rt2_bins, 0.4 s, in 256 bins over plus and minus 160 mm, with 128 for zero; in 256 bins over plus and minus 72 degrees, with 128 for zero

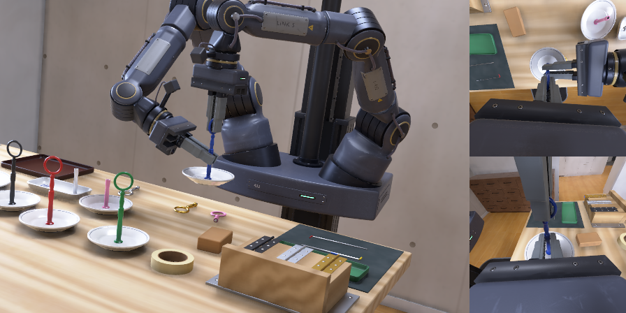R 537 -74 934, -2 92 -39, 100 3 0, 9. L 536 -73 1001, 0 0 -100, -25 -97 0, 4. Camera 1753 424 1223, -92 -34 -21, -36 92 12

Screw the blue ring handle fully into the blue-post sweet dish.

0 128 128 128 128 128 128 255 128 128 128 128 128 128 190
